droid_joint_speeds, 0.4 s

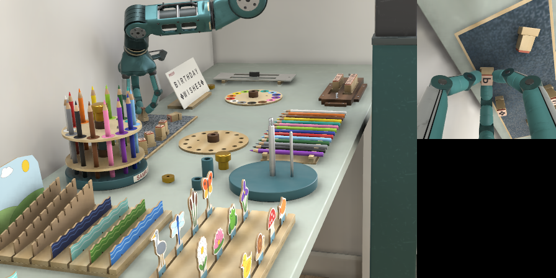R joints -16 20 68 -40 -77 -104, 516 51 46, 0 -2 -100, -57 82 -1, 13, tips 0 -16 152, 16 9 152, -9 5 151. Torso joints 812. Base. Camera -179 1640 515, 30 -90 -31, -95 -29 -6

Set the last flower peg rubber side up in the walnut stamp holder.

[0.01, -0.17, 0.24, 0.14, 0.39, -0.74, 1.00, 0.000, 0.000, 0.000, 0.000, 0.000, 0.000, 0.000, 0.000, 0.000, 0.000, 0.000, 0.000, 0.000]
